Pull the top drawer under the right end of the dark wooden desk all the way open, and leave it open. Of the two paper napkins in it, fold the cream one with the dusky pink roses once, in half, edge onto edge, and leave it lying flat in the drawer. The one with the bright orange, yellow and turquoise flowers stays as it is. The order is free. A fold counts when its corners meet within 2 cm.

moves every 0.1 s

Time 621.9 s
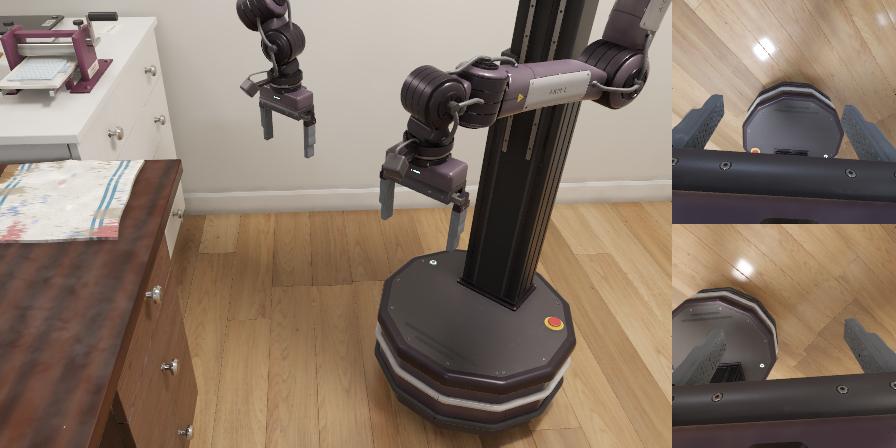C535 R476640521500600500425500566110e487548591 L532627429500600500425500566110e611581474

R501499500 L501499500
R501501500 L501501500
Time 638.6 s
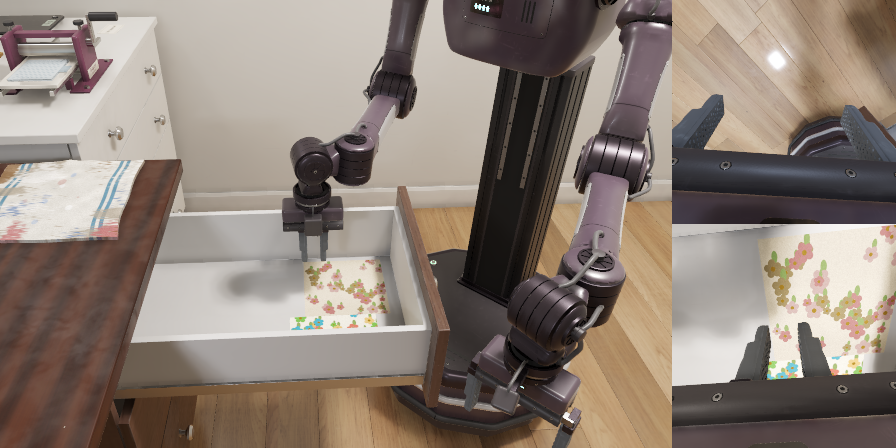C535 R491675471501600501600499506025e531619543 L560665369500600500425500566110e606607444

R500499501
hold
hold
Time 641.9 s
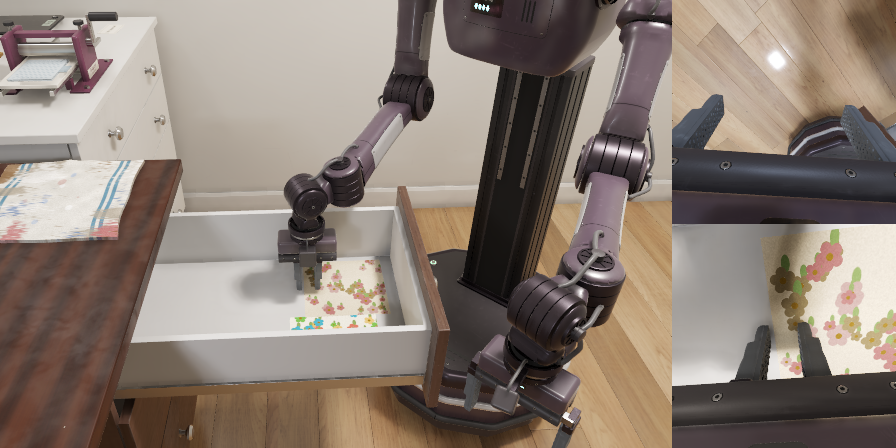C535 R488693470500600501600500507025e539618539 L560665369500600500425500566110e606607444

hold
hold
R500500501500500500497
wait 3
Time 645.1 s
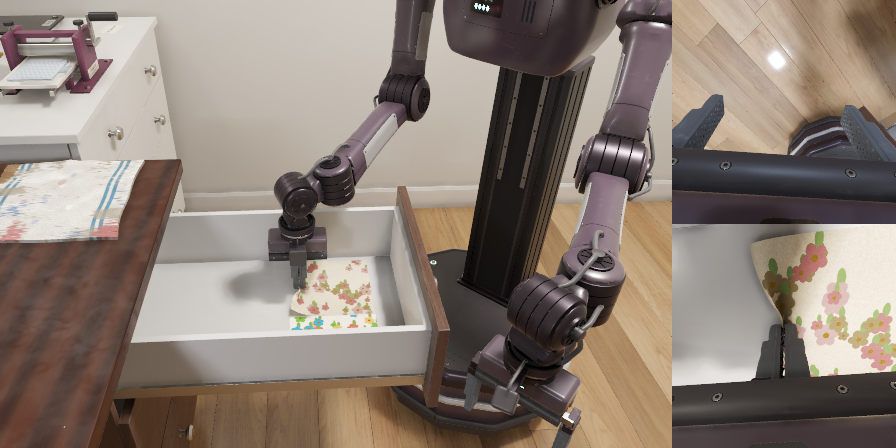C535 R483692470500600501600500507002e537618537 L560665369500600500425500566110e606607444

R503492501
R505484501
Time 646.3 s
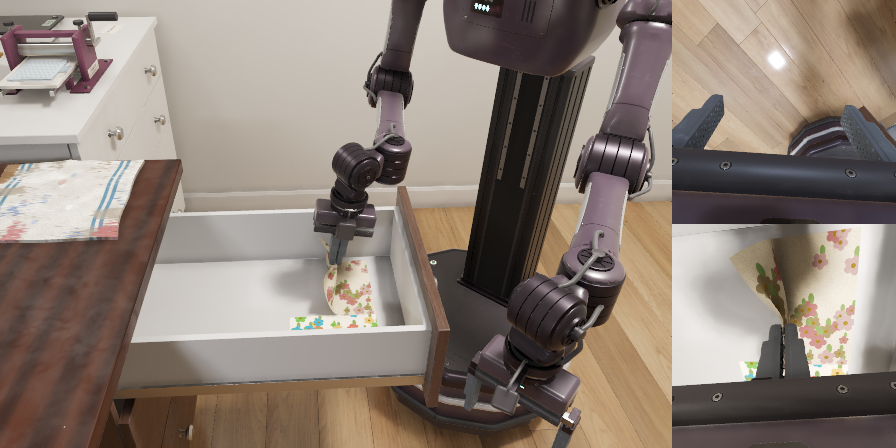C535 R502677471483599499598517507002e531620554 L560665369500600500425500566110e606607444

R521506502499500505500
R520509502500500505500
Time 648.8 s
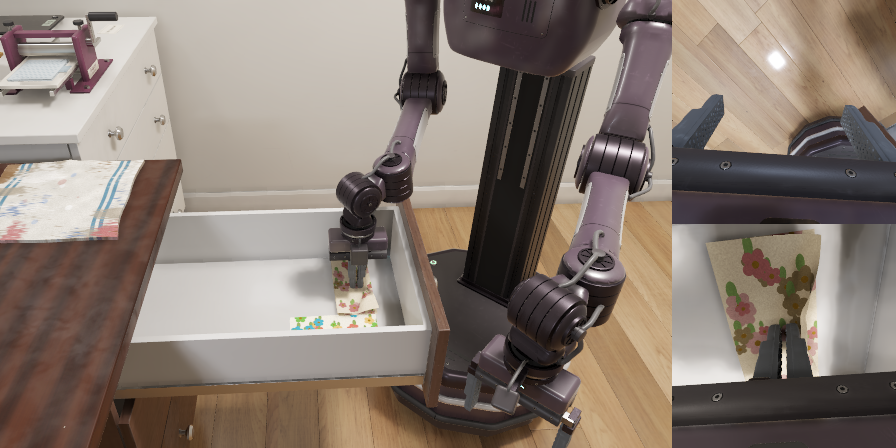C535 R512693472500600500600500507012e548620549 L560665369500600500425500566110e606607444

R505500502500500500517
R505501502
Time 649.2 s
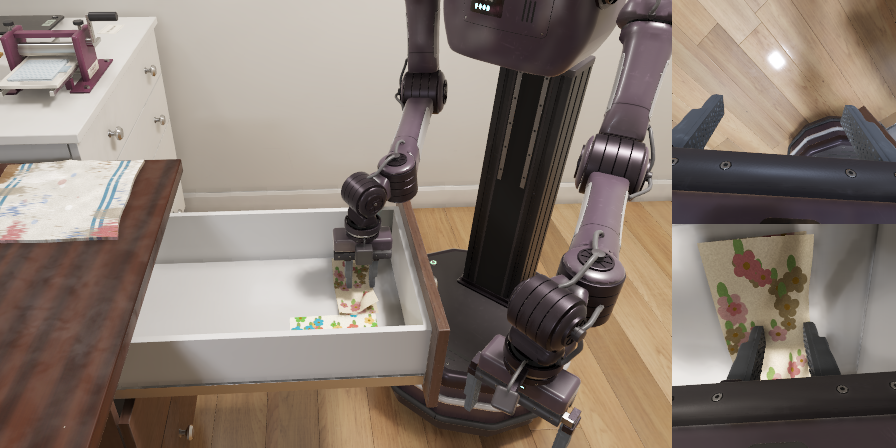C535 R515693472500600500600500506038e549620550 L560665369500600500425500566110e606607444

R505501501500500500500
hold
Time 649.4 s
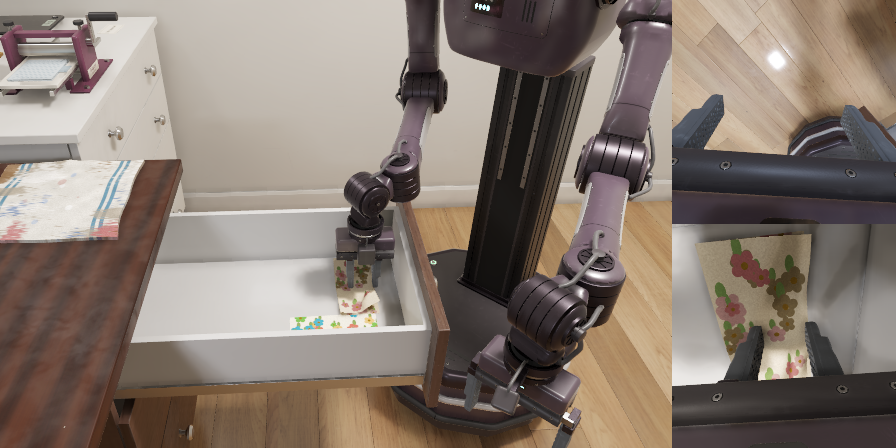C535 R516693472500600500600500506038e549620550 L560665369500600500425500566110e606607444

hold
hold
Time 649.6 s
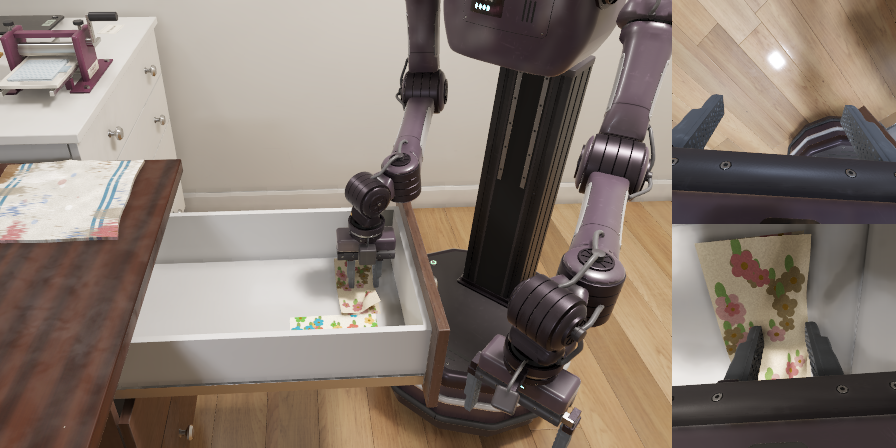C535 R516693472500600500600500506038e549620550 L560665369500600500425500566110e606607444

R501493501
R501484500
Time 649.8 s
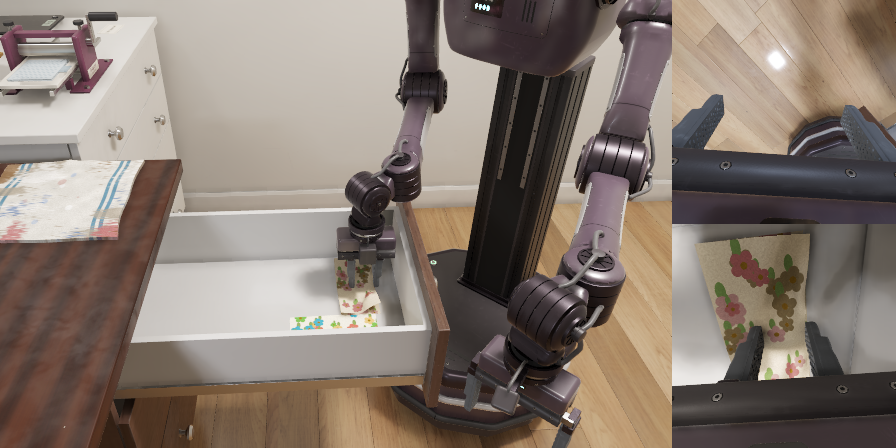C535 R516692472500600500600500506038e549620550 L560665369500600500425500566110e606607444

R499476496
R498472492
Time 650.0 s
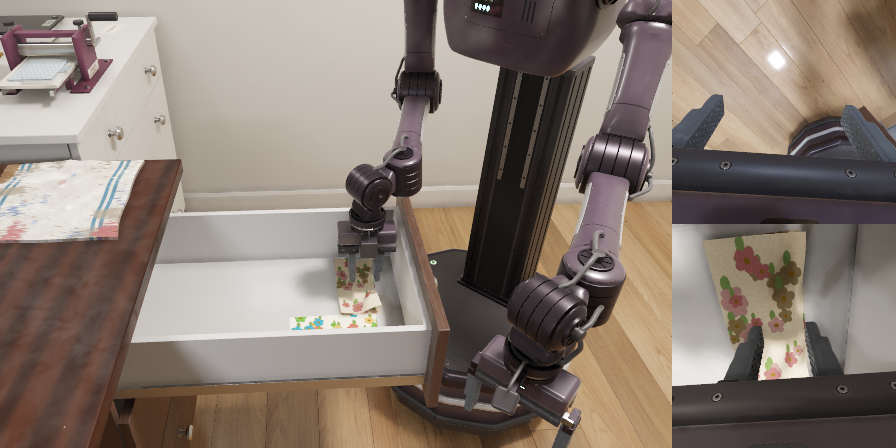C535 R516687471500600500600500506038e546621551 L560665369500600500425500566110e606607444

R498476490
R498482490
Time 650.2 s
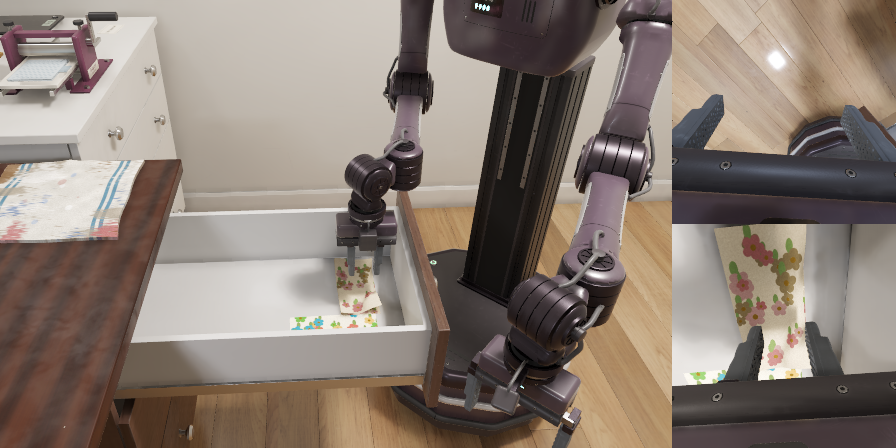C535 R515681469500600500600500506038e541621550 L560665369500600500425500566110e606607444

R500491495
R500497499
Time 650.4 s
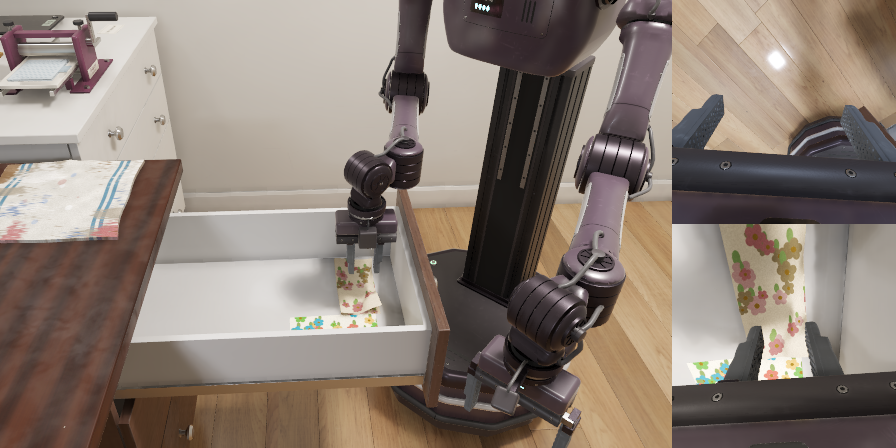C535 R515679467500600500600500506038e539620549 L560665368500600500425500566110e606607444

R500499501
hold
R500498501
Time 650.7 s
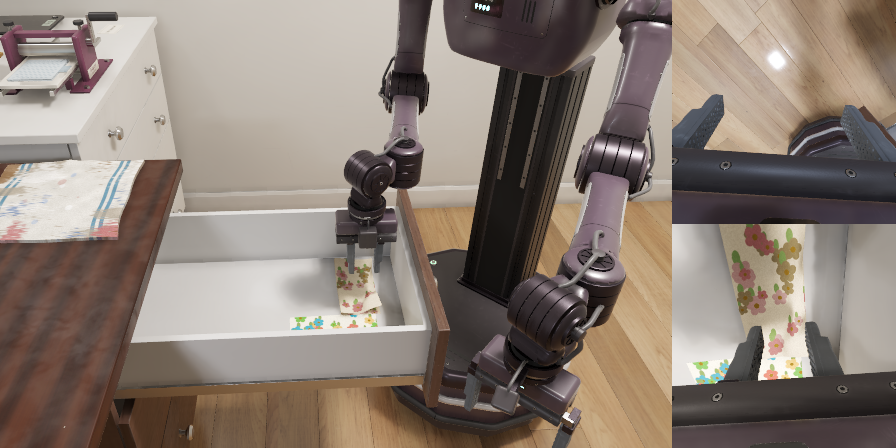C535 R515679467500600500600500506038e539620549 L560665369500600500425500566110e606607444

R498493500
R496485499500500500540
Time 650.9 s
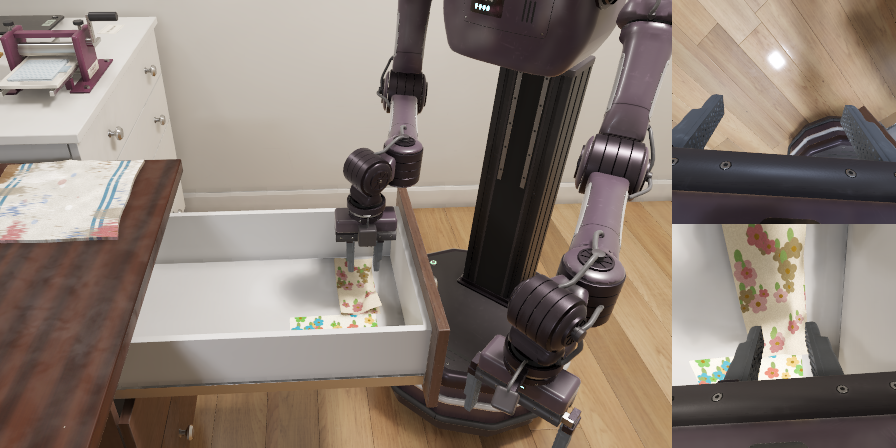C535 R515677467500600500600500506038e538620549 L560665369500600500425500566110e606607444

R493474498500500500540
R491467498500500500540e478498500
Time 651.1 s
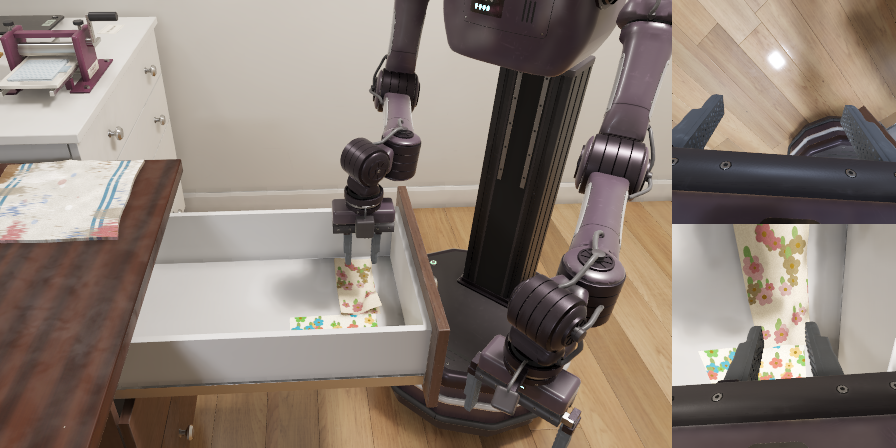C535 R513671466500600500600500506042e534620549 L560665369500600500425500566110e606607444

R490461497500500500540
R490459496500500500540
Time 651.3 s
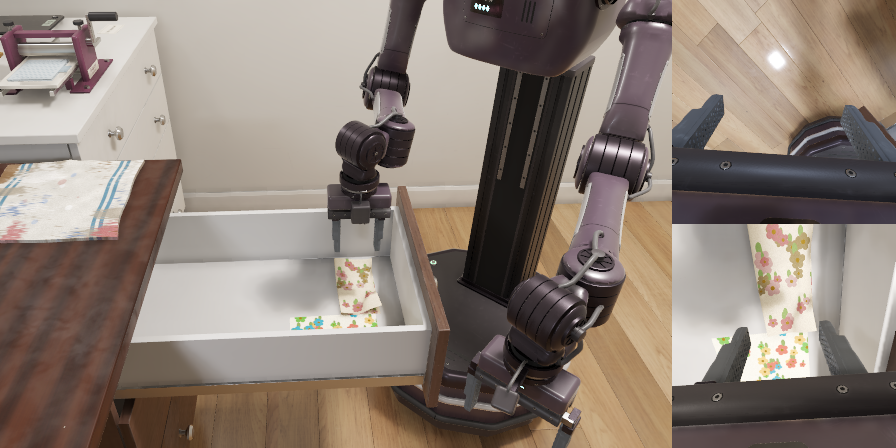C535 R511662466500600500600500506071e528619549 L560665369500600500425500566110e606607444

R490460496500500500540
R491464497500500500532
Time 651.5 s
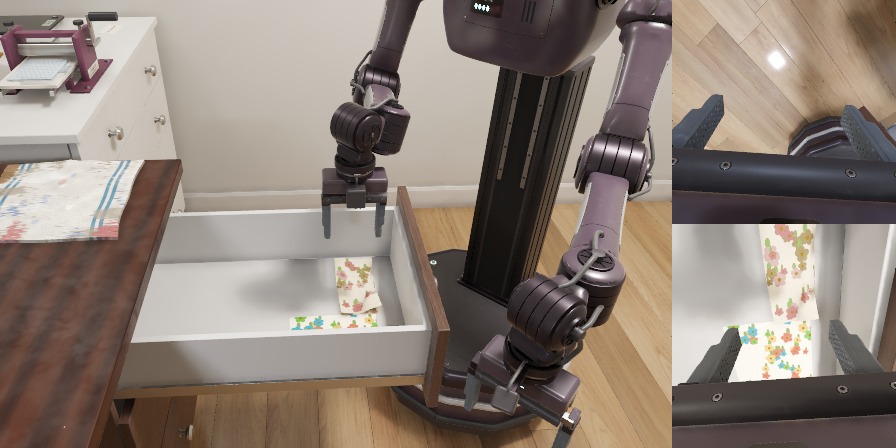C535 R509653465500600500600500506089e523618548 L560665369500600500425500566110e606607444

R493472498
R495481499
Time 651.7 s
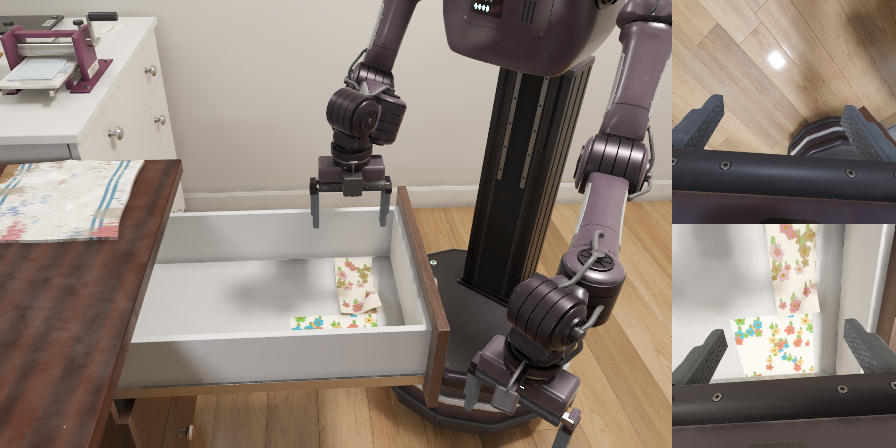C535 R507648464500600500600500506110e519617546 L560665369500600500425500566110e606607444

R497490500
hold
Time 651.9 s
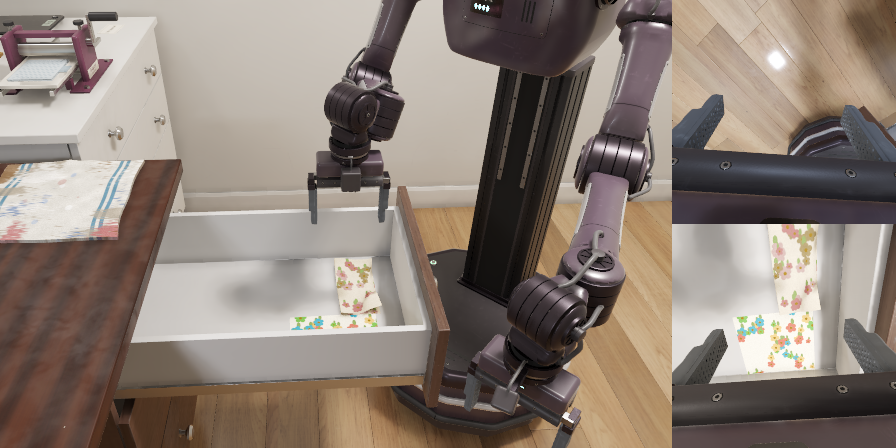C535 R507647464500600500600500506110e518616546 L560665369500600500425500566110e606607444

hold
hold
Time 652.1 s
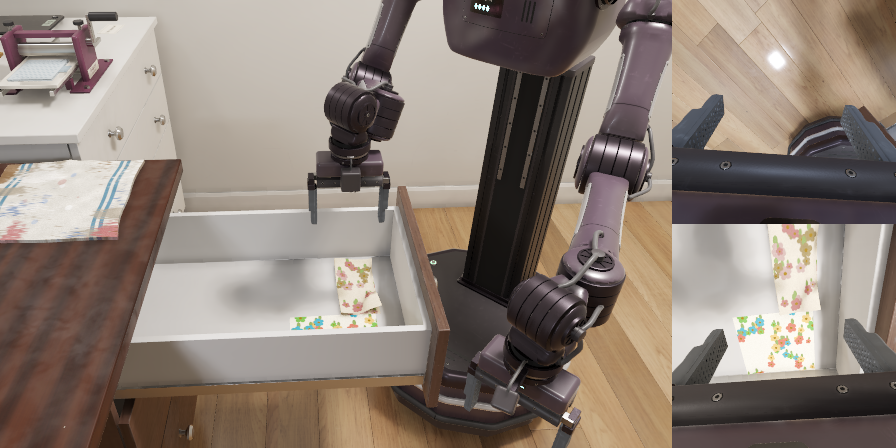C535 R507647464500600501600500506110e518616546 L560665369500600500425500566110e606607444

hold
hold
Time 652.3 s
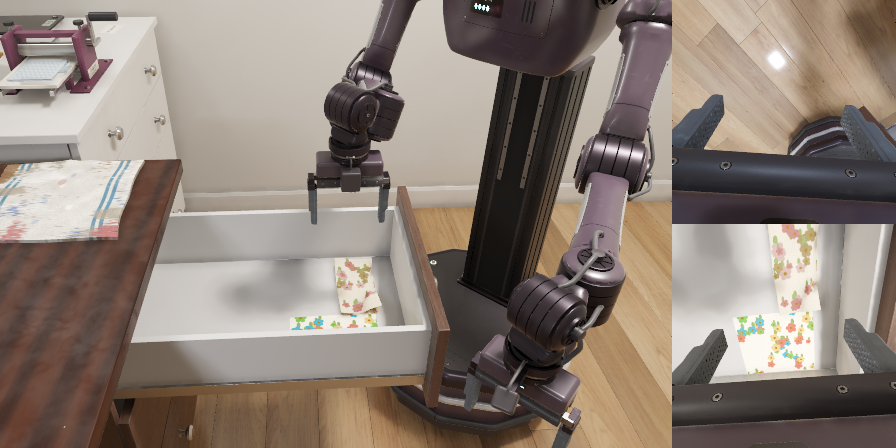C535 R507647464500600501600500506110e518616546 L560665369500600500425500566110e606607444

R500499501
hold
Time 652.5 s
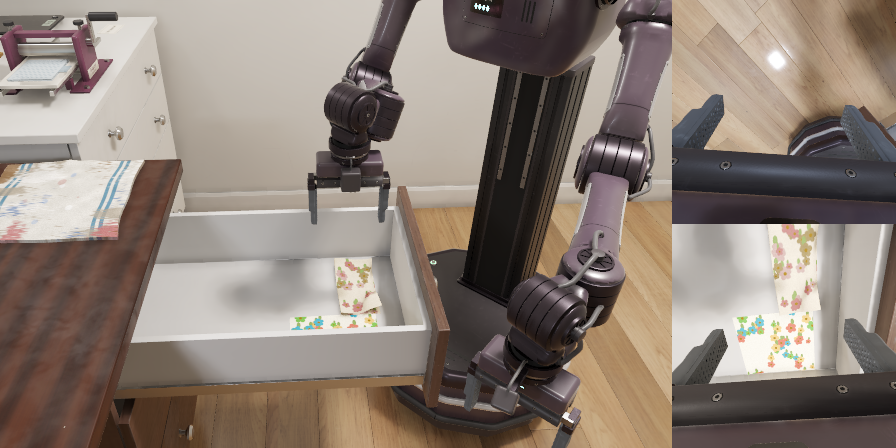C535 R507647464500600501600500506110e518616546 L560665369500600500425500566110e606607444

done
